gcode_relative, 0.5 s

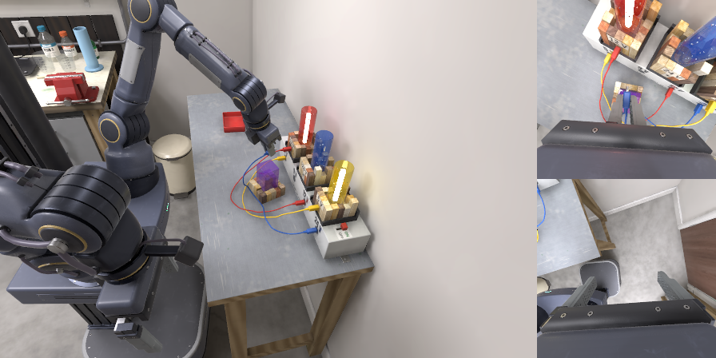R 313 -370 293, 14 0 -99, 0 -100 0, 110. L 497 154 172, 27 20 -94, 59 -81 0, 12. Base. Camera 452 -573 754, 5 72 -70, 100 -3 4

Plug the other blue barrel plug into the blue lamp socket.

T1 G91 G1 X0.3 Y0.0 Z-0.1
T2 G91 G1 X56.0 Y-47.7 Z-48.4 A-0.1 B-0.2 C-21.4 S0.0
